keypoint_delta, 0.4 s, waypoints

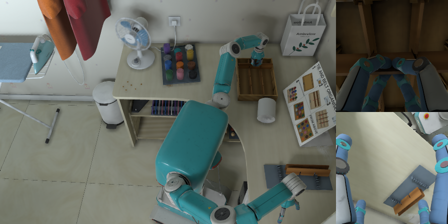R 390 1327 441, 0 100 0, 23 0 97, 126, tips 0 -73 123, 72 0 123, 0 72 123, -72 0 123. L 487 1531 1463, 0 100 -2, 78 1 62, 5, tips 0 10 122, 10 0 122, 0 -8 122, -8 0 122. Base. Camera 1621, -6 81 58, 100 7 0

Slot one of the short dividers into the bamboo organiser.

R500500500t500500500m500500500r500500500 L500533500496500497503500503t500484490i476501483m501522485r522501484 B500500500
